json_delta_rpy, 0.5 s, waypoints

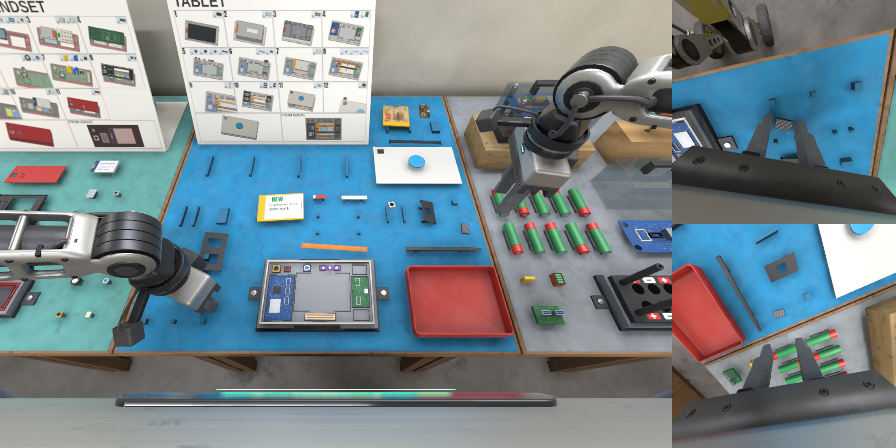R 418 -290 112, 0 0 -100, 98 -19 0, 32. L 267 233 14, 0 0 -100, 42 91 0, 32. Base. Head 0 58. Camera 109 0 519, 53 0 -85, 0 -100 0

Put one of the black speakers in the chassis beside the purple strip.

{"right": {"position": {"x": -0.2, "y": 0.1, "z": -0.1}, "rotation": {"roll": -0.1, "pitch": 0.1, "yaw": 0.1}}, "left": {"position": {"x": 0.0, "y": 0.0, "z": 1.4}, "rotation": {"roll": 0.0, "pitch": 0.0, "yaw": -0.3}, "grip": 0.17}, "head": {"pan": 0.0, "tilt": -0.1}}
